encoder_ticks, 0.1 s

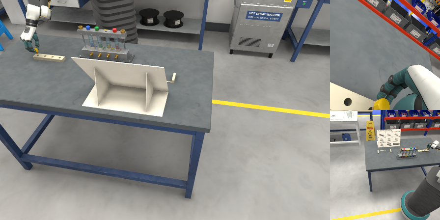R joints -4 57 76 30 -51 50, 384 -674 913, 0 0 -100, 65 -76 0, 16, tips 15 30 124, 23 62 125, 6 62 125, -10 41 57, -22 41 52. Torso joints 448. Base. Camera 1889 -591 1663, -61 35 -71, 49 87 1
2006,2695,2909,2394,1468,2613,16,15,30,124,23,62,125,6,62,125,-10,41,57,-22,41,52,448,0,0,2048

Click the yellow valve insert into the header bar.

2003,2697,2922,2391,1459,2622,1,17,58,113,21,49,120,5,47,119,-10,41,57,-21,41,52,448,0,0,2048
